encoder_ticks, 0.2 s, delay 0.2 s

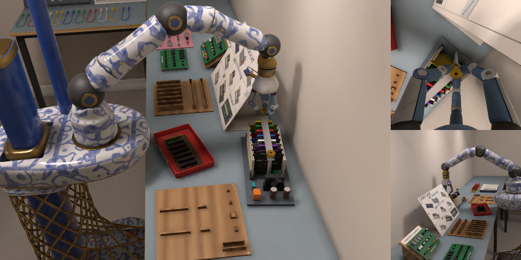R joints -15 51 -11 68 10 62 -1, 638 92 142, 0 0 -100, 100 8 0, 20, tips 0 -18 146, 15 9 145, -15 10 146. Torso joints 577. Base. Camera 321 -1063 1003, 5 78 -63, 100 -9 -3
1877,2629,1922,2822,2160,2751,2037,20,0,-18,146,15,9,145,-15,10,146,577,0,0,2048

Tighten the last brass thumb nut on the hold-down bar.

1864,2632,1895,2819,2184,2759,2159,5,0,-8,142,3,2,139,-2,-2,138,577,0,0,2048
